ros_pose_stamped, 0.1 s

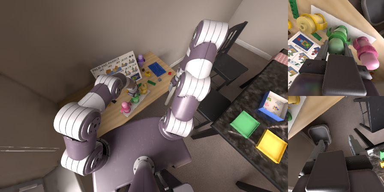R 333 -387 248, 0 0 -100, 0 -100 0, 80. L 440 -86 151, 19 -10 -98, -69 70 -20, 48. Base. Camera 3 -23 937, 44 -15 -89, -32 -95 0
right_pose: {position: {x: 0.3333, y: -0.3874, z: 0.2482}, orientation: {x: 1.000, y: 0.000, z: 0.002, w: 0.000}}
right_gripper: {position: 0.0805}
left_pose: {position: {x: 0.4395, y: -0.0865, z: 0.1510}, orientation: {x: -0.381, y: 0.919, z: -0.082, w: 0.067}}
left_gripper: {position: 0.0481}
base: {forward: 0.0000, left: 0.0000, turn_left: 0.000}

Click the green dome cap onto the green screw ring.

right_pose: {position: {x: 0.3335, y: -0.3877, z: 0.2480}, orientation: {x: 1.000, y: 0.000, z: 0.002, w: 0.000}}
left_pose: {position: {x: 0.4419, y: -0.0885, z: 0.1493}, orientation: {x: -0.382, y: 0.923, z: -0.040, w: 0.040}}
left_gripper: {position: 0.0381}
base: {forward: -0.0001, left: 0.0000, turn_left: 0.000}
